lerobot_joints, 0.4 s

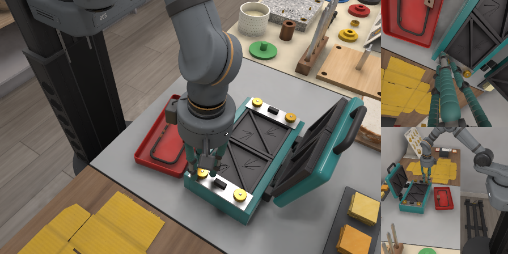R joints 25 -5 47 95 -11 44 163, 584 -202 95, 0 0 -100, 26 97 0, 33. Torso joints 803. Base. Camera 748 -508 647, -35 54 -77, 84 55 1
{"j1.pos": 24.5, "j2.pos": -4.6, "j3.pos": 46.6, "j4.pos": 95.3, "j5.pos": -11.0, "j6.pos": 44.2, "j7.pos": 163.1, "grip.pos": 26, "t1.pos": 803.0, "forward.pos": 0.0, "left.pos": 0.0, "turn_left.pos": 0.0}

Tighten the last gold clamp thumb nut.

{"j1.pos": 25.0, "j2.pos": -4.1, "j3.pos": 35.1, "j4.pos": 100.5, "j5.pos": -13.1, "j6.pos": 51.5, "j7.pos": 160.3, "grip.pos": 40, "t1.pos": 803.1, "forward.pos": 0.0, "left.pos": 0.0, "turn_left.pos": 0.0}
